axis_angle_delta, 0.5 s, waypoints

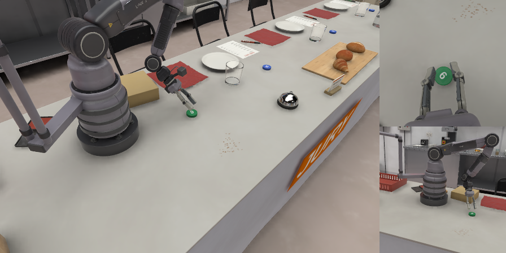R 260 166 58, 71 -10 -70, -12 -99 2, 29. Camera 380 -555 590, -13 74 -66, 98 18 1

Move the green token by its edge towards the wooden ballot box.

position: -0.8 0.7 -1.8; rotation: 0.33 0.90 0.28 1.4; gripper: 6.5
